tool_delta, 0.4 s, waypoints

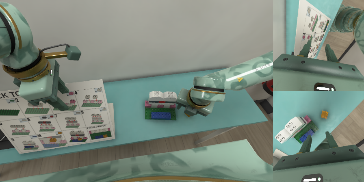R 206 481 217, 7 99 15, 88 1 -48, 48. L -211 316 178, 0 100 1, 26 1 -97, 48. Base. Head -9 57. Camera 620, 0 84 54, 100 0 0

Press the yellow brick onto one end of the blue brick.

R549538528492501543500 L500500500500500500500 B500500500
